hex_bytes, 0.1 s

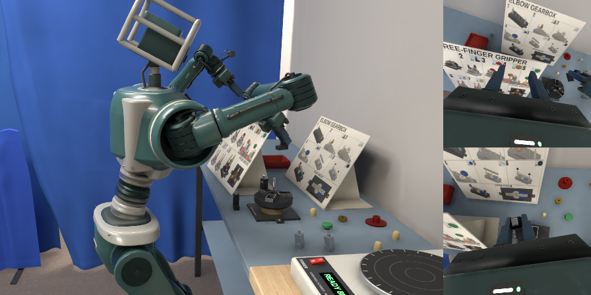R 228 334 1537, 56 77 31, 49 -1 -87, 19. L 78 209 1768, 69 70 16, 23 -1 -97, 50. Base. Camera 580, 1 23 97, 100 -3 0

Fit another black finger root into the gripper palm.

800800800800800800FFF8008008008008008008BB8197F8819
